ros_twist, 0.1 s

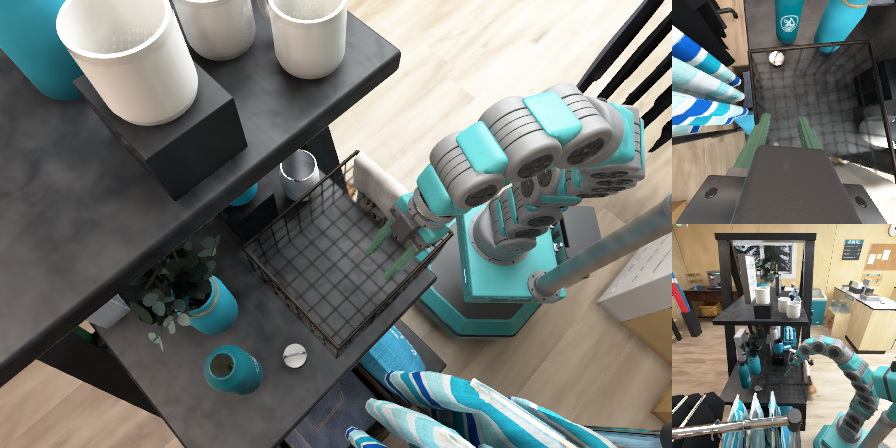R 452 236 204, 38 25 -89, 55 -84 0, 40. Camera 541 471 916, -1 -39 -92, -100 -1 2

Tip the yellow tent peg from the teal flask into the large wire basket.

twist: {linear: {x: -0.001, y: 0.172, z: -0.004}, angular: {x: 0.32, y: -0.42, z: 0.43}}
gripper: {position: 0.040}
